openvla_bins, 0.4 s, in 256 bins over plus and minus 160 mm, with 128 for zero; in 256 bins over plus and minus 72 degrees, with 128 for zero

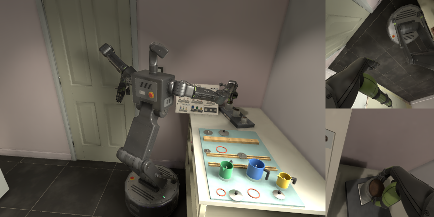R 632 -68 1783, -2 90 43, 57 -34 75, 50, tips 15 13 125, 24 79 125, 6 78 126, -10 40 64, -21 39 57. L -383 -106 1691, -21 66 -72, 11 -72 -68, 96, tips 15 12 123, 21 -106 124, 4 -106 125, -13 -107 122, -28 -104 102. Base. Camera 785, 2 -91 -42

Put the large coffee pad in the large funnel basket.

128 128 128 128 128 128 148 128 123 128 128 133 128 128 133 128 128 128 128 128 128 128 128 128 128 128 128 128 255 128 128 128 128 128 128 128 128 128 128 128 128 128 128 128 128 128 128
